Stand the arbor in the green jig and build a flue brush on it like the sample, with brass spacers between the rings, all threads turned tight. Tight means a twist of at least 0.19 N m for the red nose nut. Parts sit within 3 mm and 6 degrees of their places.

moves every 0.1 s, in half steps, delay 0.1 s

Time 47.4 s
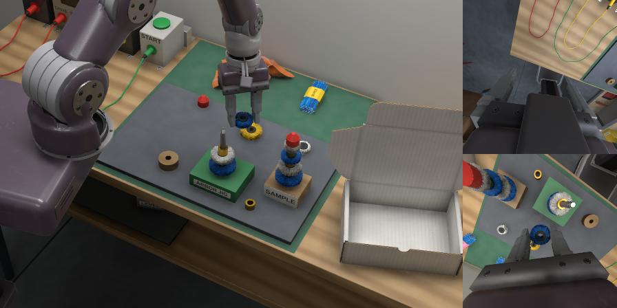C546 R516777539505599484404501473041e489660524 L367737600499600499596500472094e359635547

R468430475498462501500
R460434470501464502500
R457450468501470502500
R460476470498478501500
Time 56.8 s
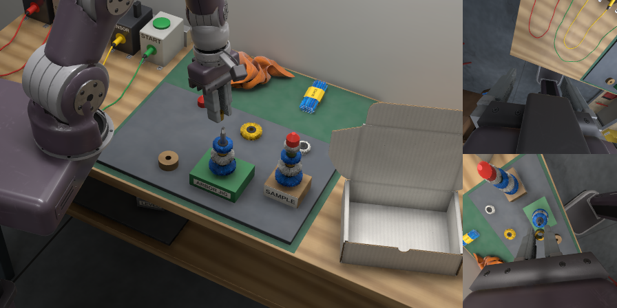C546 R504764528512599488429500430020e479643515 L367737600499600499596500472094e359635547

hold
R506508494
R514520486
R512526485
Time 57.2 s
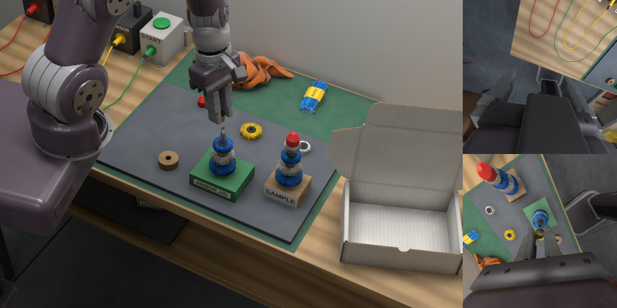C546 R505766527512599488429500430020e480644515 L367737600500600499596500472094e359635547

R505526490
R501526496
R499526496
R500528500
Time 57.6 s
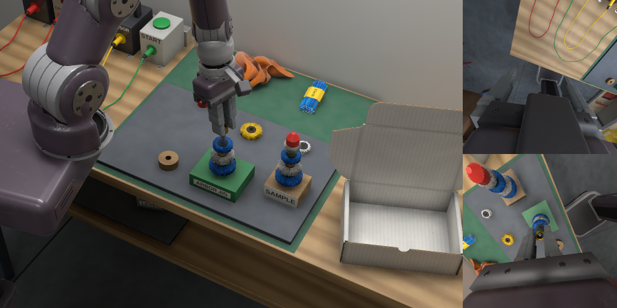C546 R506772525512599488429500430020e483649517 L367737600500600499596500472094e359635547

R500530500
R497528499
R497522499
hold
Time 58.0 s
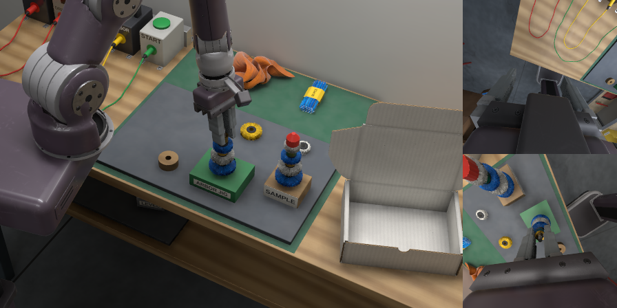C546 R506778525512599488429500430020e485654519 L367737600500600499596500472094e359635547

R499502498
hold
hold
hold
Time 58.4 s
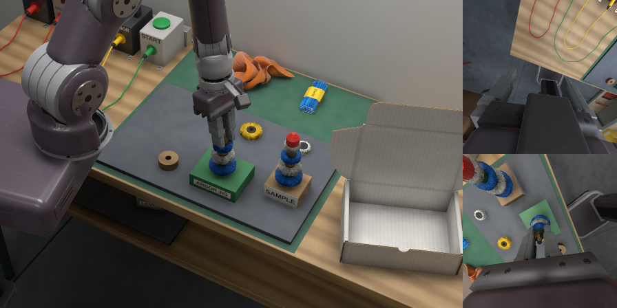C546 R506780525512599488429500430020e486656519 L367737600500600499596500472094e359635547

hold
R497496499500500500531
hold
hold
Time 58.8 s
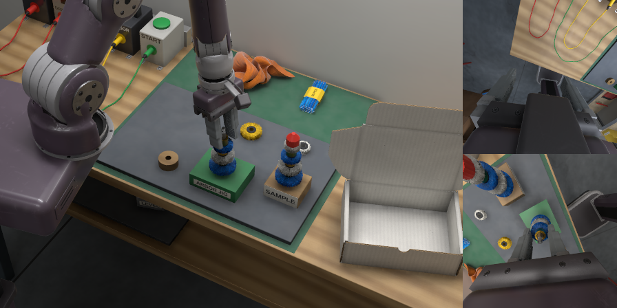C546 R506779526512599488429500430048e486656519 L367737600500600499596500472094e359635547

hold
R499486498499500498500
R499462498
R507440502499498496500
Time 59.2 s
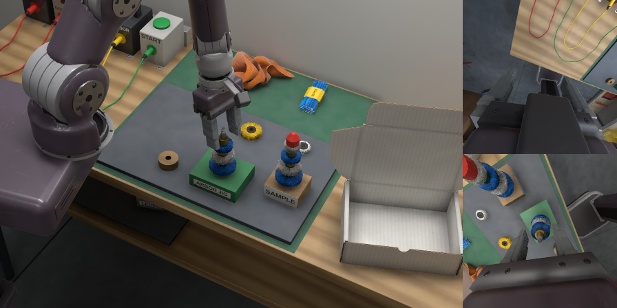C546 R506777525513598487429500429051e485655519 L367737600499600499596500472094e359635547

R520426508496496495500
R536438517494496494500
R554464528492496494500
R573498538490494491500
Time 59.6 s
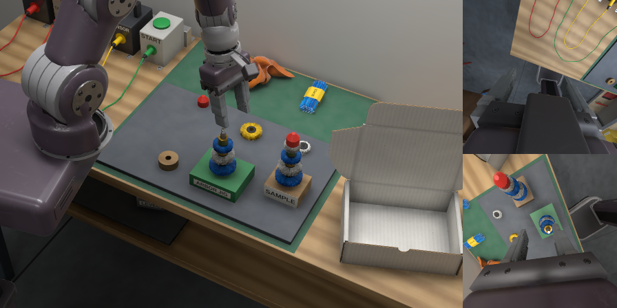C546 R512764528517597485431501428051e481645516 L367737600500600499596500472094e359635547

R588526545489492487500
R590548545488490485500
R585560542488490483500
R580566540488490483500
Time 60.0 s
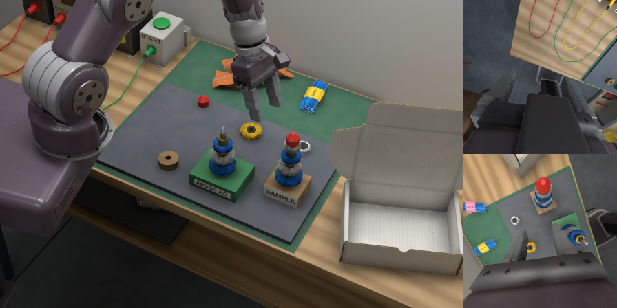C546 R530771538525594478435499424051e488656522 L367737600500600499596500472094e359635547

R575572539490490482500
R570578537492490484500
R563580533493492486500
R549572525496494489500
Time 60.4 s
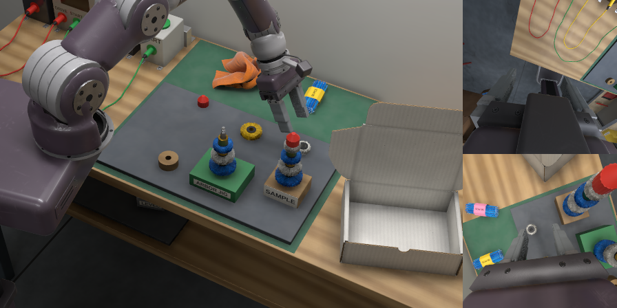C546 R546787546536589472440499420051e494678530 L367737600500600499596500472094e359635547

R531556515497494492500
R513534506500496494500
R503514501
hold
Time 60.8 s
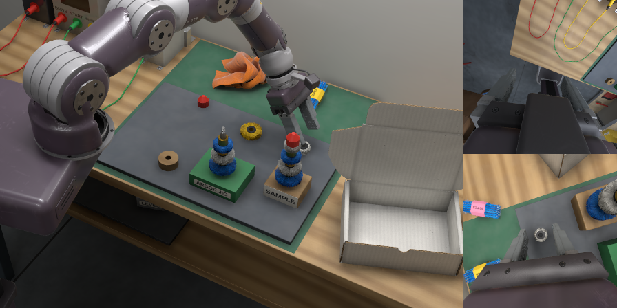C546 R552798549541587471442500418051e496695533 L367737600499600499596500472094e359635547

R500498500
hold
hold
R500510500500500500496
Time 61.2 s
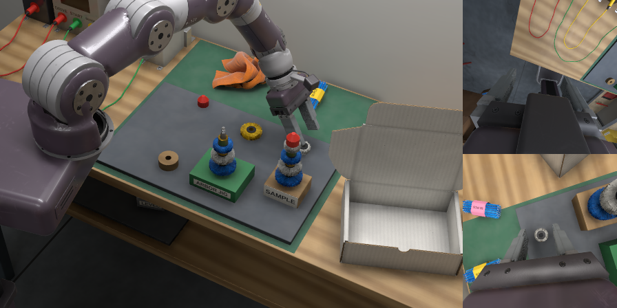C546 R552798549541586471442500418051e496696533 L367737600499600499596500472094e359635547

R501524497
R501530497
R499526498
R499524498
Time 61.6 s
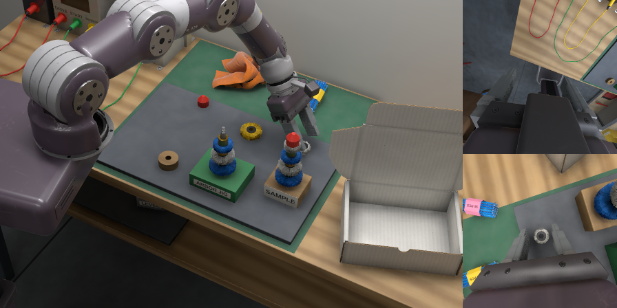C546 R552803549541586471442500418047e497700533 L367737600500600499596500472094e359635547

R497520499
R497510499
hold
hold
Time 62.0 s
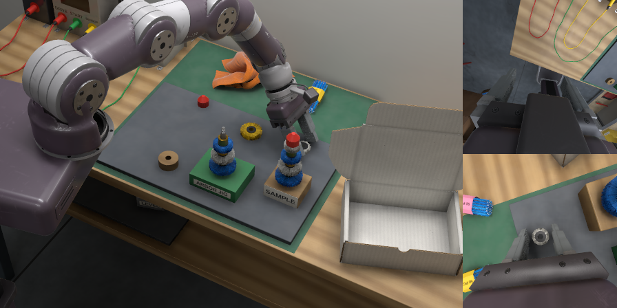C546 R552807549541586471442500418047e496705532 L367737600499600499596500472094e359635547

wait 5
R497496499500500500480
hold
hold
hold
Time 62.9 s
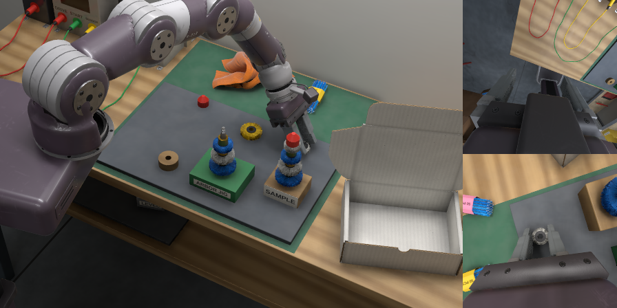C546 R552807549541586471442500418032e496705532 L367737600499600499596500472094e359635547

R497486497
R494464496500498500500
R484440491500496500500
R466422480500492500500
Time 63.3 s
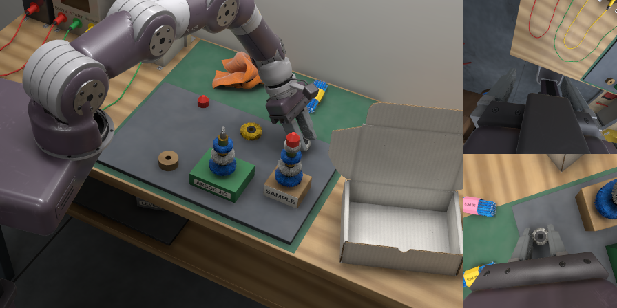C546 R552802548542586472443500418032e496701533 L367737600499600499596500472094e359635547

R450416471500488500500
R439416466498486501500
R434420462498484501500
R431424461499482503500
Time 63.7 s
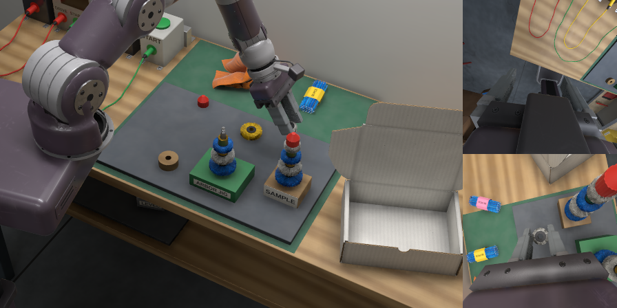C546 R541785543545586476452501413032e492678531 L367737600499600499596500472094e359635547

R429428459499480503500
R425432456498480501500
R421438456498482501500e450422473 Le500502500
R418444454498482501500
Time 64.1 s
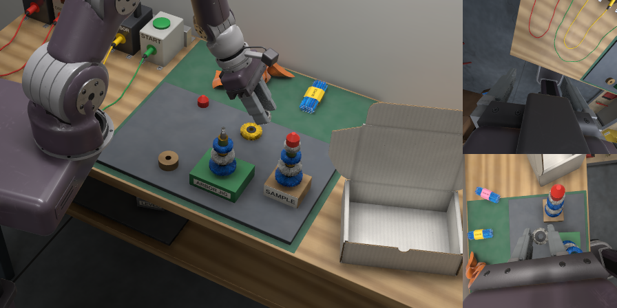C546 R526770535548586484465501406032e482658525 L367737600499600499596500472094e359635547

R423456455498484501500
R430474459498488501500
R446498468
R468518482499496503500
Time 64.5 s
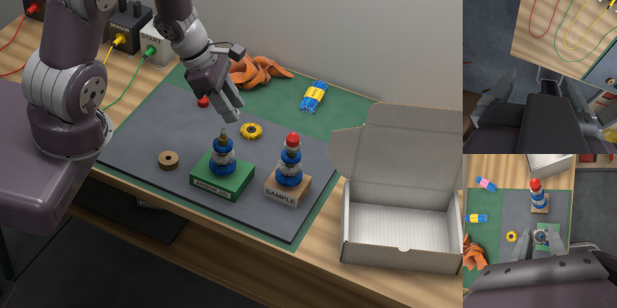C546 R510762527549586488475501403032e472646518 L367737600500600499596500472094e359635547

R487522492
R495512498500498500500
hold
R499498496
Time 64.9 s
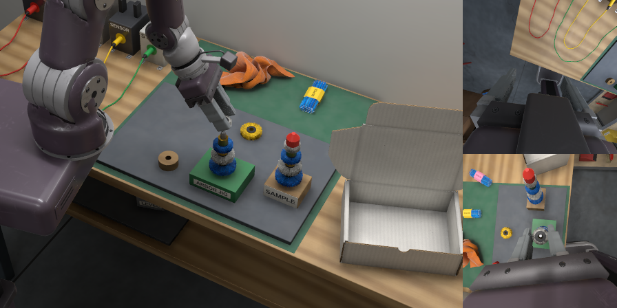C546 R507766525549587488477500403032e470648519 L367737600499600499596500472094e359635547

hold
hold
hold
R500500500
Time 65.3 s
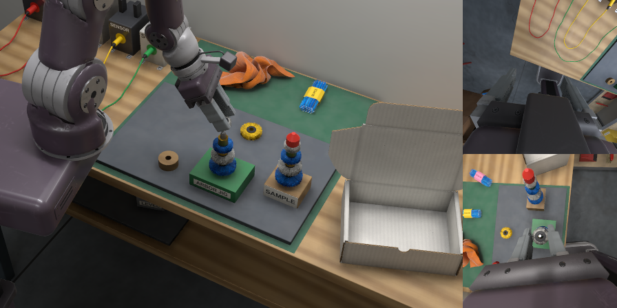C546 R507766525549587488477500403032e470648519 L367737600500600499596500472094e359635547

hold
hold
hold
R500504500
R500510500
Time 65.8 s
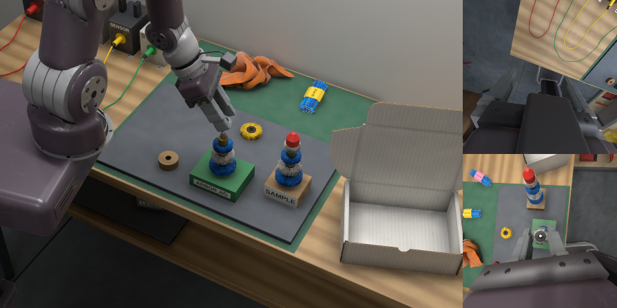C546 R507766525549587488477500403032e470648519 L367737600500600499596500472094e359635547

R500516500
R499520498
R499522498
R499522498
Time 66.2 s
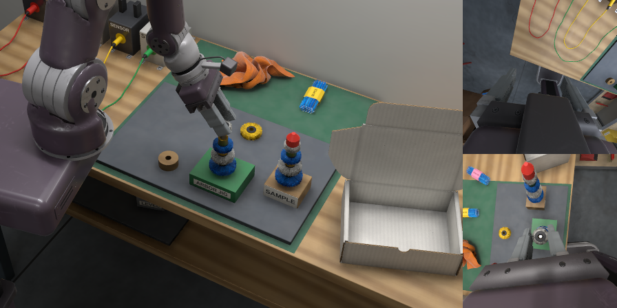C546 R507770526549587488477500403032e471652521 L367737600500600499596500472094e359635547

R499520498
R497518499
hold
R499502498
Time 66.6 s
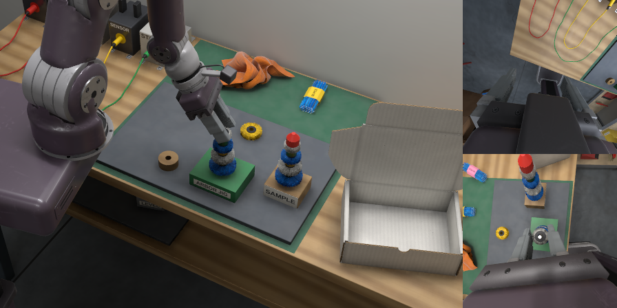C546 R507774526549587488477500403032e472656523 L367737600500600499596500472094e359635547

hold
hold
R499500498500500500514
hold
hold
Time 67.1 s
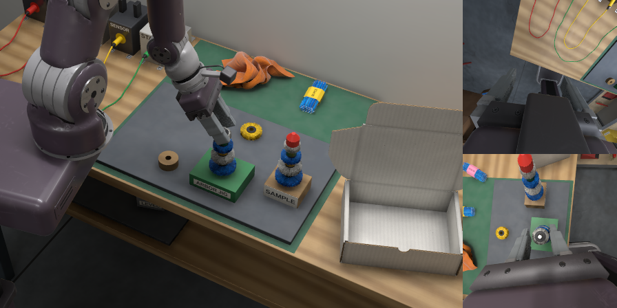C546 R507774526549587488477500403047e472656523 L367737600500600499596500472094e359635547

hold
R499486498
R497466499
R496454508501500504500
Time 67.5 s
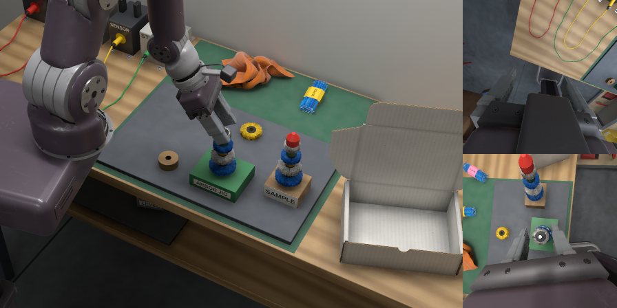C546 R507773526549587488477500403046e472655523 L367737600500600499596500472094e359635547

R493452524502500506500
R491464546503500508500
R486484569503500514500
R482506587504500518500
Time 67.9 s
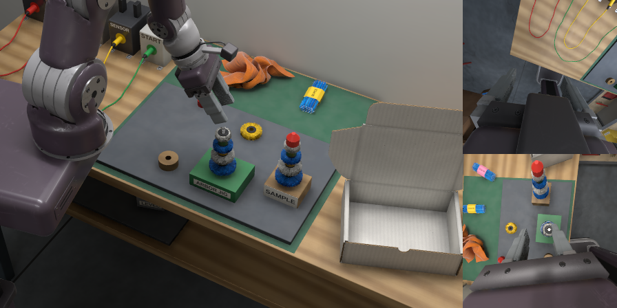C546 R506764533544589490477500403046e469647521 L367737600500600499596500472094e359635547

R480522594505500521500
R478534595506500523500
R479542592507500525500
R479548590507500525500
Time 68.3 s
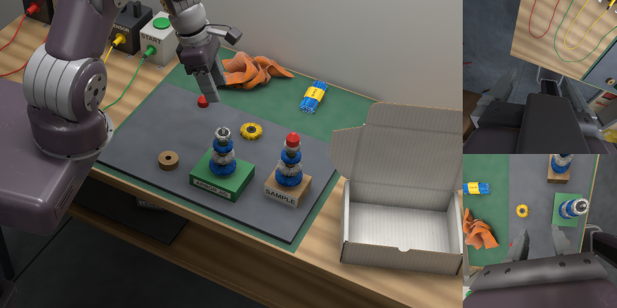C546 R501770553530595492477500403046e470651530 L367737600500600499596500472094e359635547

R478552588507500525500
R479554586509500525500
R480558583508500523500
R482560574507500521500
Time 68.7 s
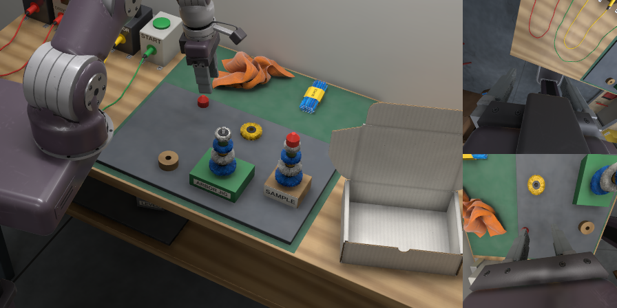C546 R497781573512599496476499403046e473664539 L367737600500600499596500472094e359635547

R483562565506500517500
R488556551505500513500
R492546530
R496530514503500503500
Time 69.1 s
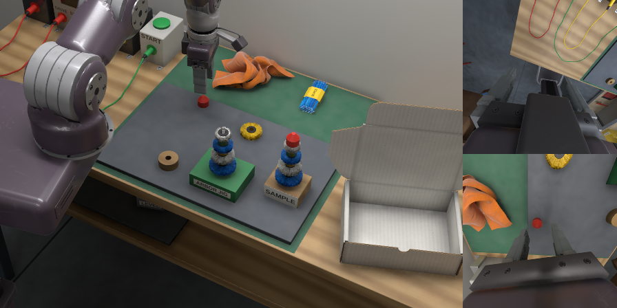C546 R494794586501600499477499403046e475681545 L367737600500600499596500472094e359635547

hold
hold
hold
hold
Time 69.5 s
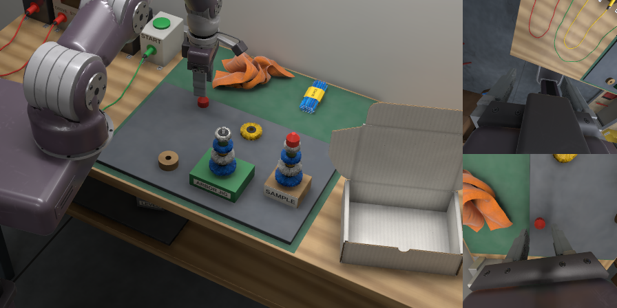C546 R494796587500600500477500403046e475686546 L367737600500600499596500472094e359635547

R499516498500500500494
R497534499
R497540499
R499538498
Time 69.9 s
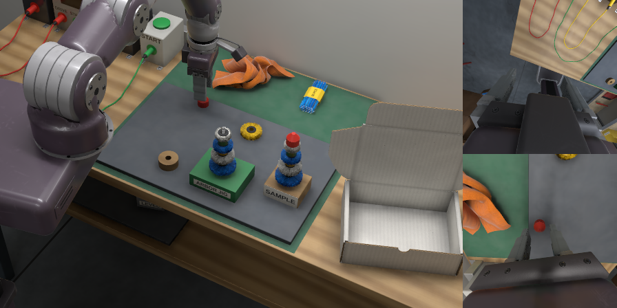C546 R494801587500600500477500403040e475689547 L367737600500600499596500472094e359635547

R499534498
R499528498
R499516498
hold
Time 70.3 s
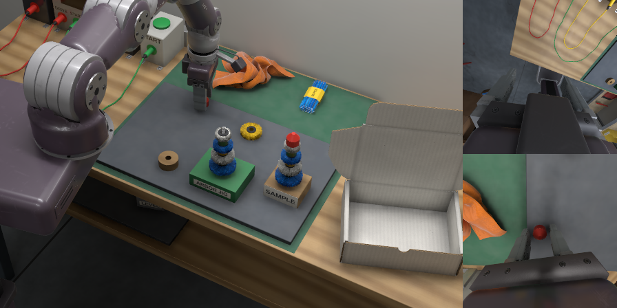C546 R494808587500600500477500403040e475696547 L367737600500600499596500472094e359635547

hold
hold
hold
R499498498500500500460
hold
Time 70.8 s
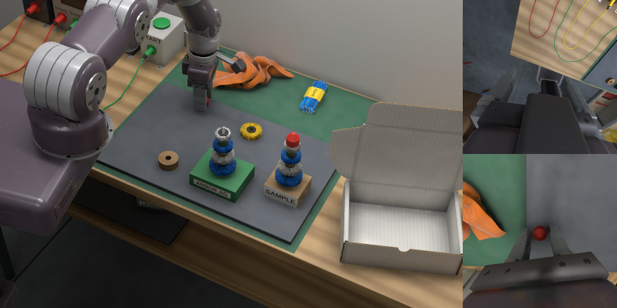C546 R494809587500600500477500403040e475697547 L367737600500600499596500472094e359635547

hold
hold
R499494498
R500474494500498500500
R502450487
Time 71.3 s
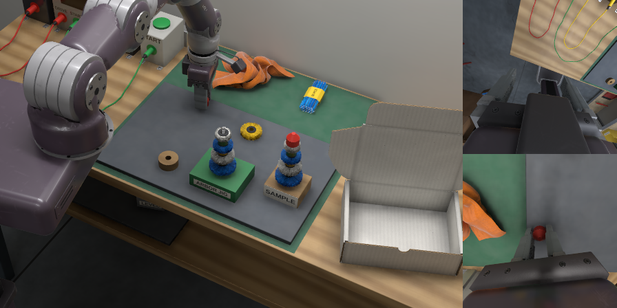C546 R494808587500600500477500403026e475697547 L367737600500600499596500472094e359635547

R504432463500492500500
R506424439500488500500
R511420422498484501500
R512424413498478501500
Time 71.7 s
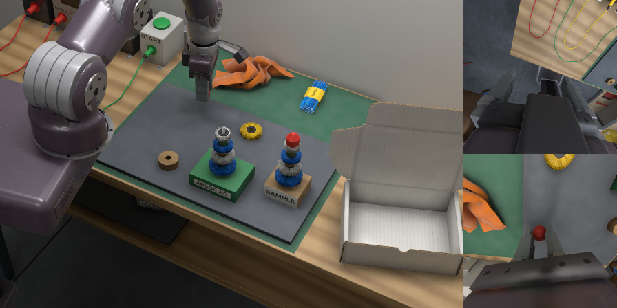C546 R495796580500600501482501402026e477681544 L367737600500600499596500472094e359635547

R514430408498476501500
R514434406498476501500
R513436404498474501500
R512438402498474501500
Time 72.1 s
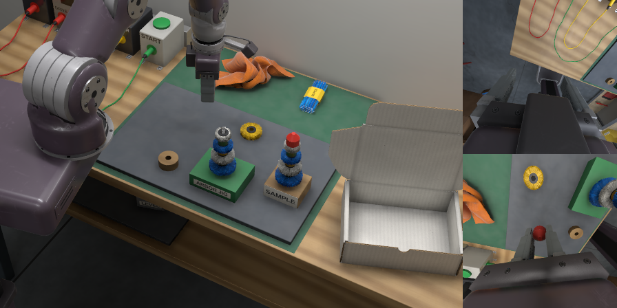C546 R498781562500600501498501400026e480661534 L367737600500600499596500472094e359635547

R514442402498476501500
R513446398497478499500
R514454400497480499500
R512464409498484501500
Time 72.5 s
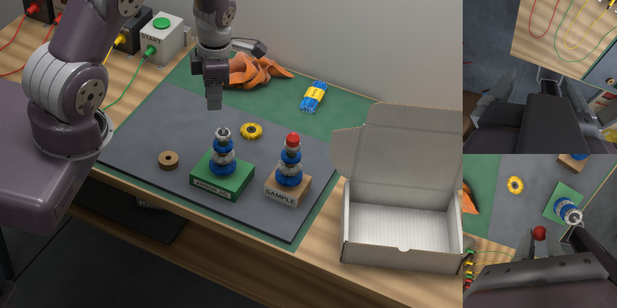C546 R500768541500600501516501401026e482647519 L367737600500600499596500472094e359635547

R510486431498490501500
R507502453498494501500
R502506476
hold
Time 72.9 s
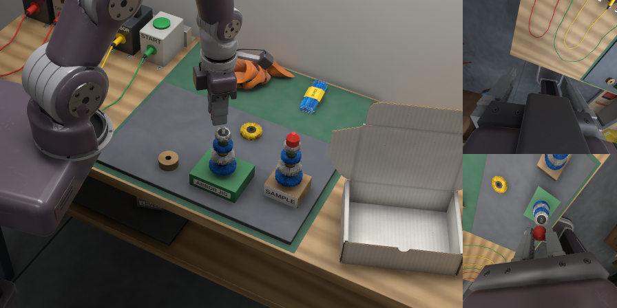C546 R503764526500600501525501403026e484642510 L367737600500600499596500472094e359635547

hold
hold
hold
hold
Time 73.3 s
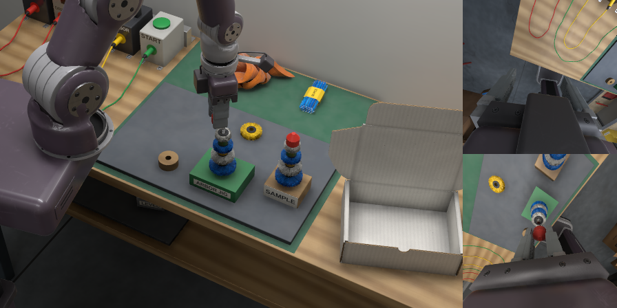C546 R503765525500600500525500403026e484642510 L367737600500600499596500472094e359635547

R509510501
R517520505
R514522504
R506520500
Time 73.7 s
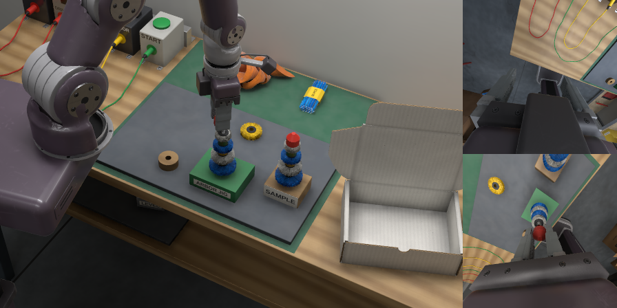C546 R504767526500600500525500403026e486644511 L367737600500600499596500472094e359635547

R501518497
R499514498
R499508498
hold
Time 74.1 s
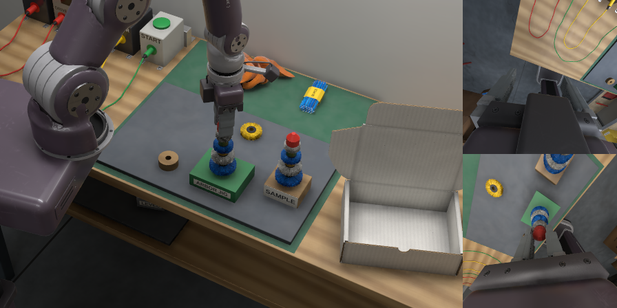C546 R505771526500600500525500403026e489648512 L367737600500600499596500472094e359635547

hold
hold
R499500498
hold
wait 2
